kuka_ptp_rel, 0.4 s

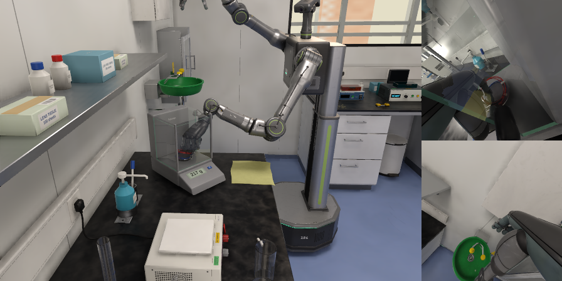R joints 120 7 38 13 -116 27, 709 38 767, 0 0 -100, 100 0 0, 114, tips 18 -13 147, 25 124 148, 5 125 149, -15 125 145, -33 123 122. L joints 25 38 90 2 -90 50, 684 596 107, 3 12 -99, -62 -77 -11, 3, tips 23 -39 128, 24 -67 130, 8 -53 75, -12 -51 67, -26 -50 61. Torso joints 775. Camera 501 1993 761, 6 -92 -39, -100 -6 -1

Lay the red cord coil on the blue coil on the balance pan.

L: GRIP(4.9)
L: SET_thumb({thumb_x -2.4, thumb_y 14.5, thumb_z 6.4})
L: SET_index({index_x -0.4, index_y -13.2, index_z 7.1})
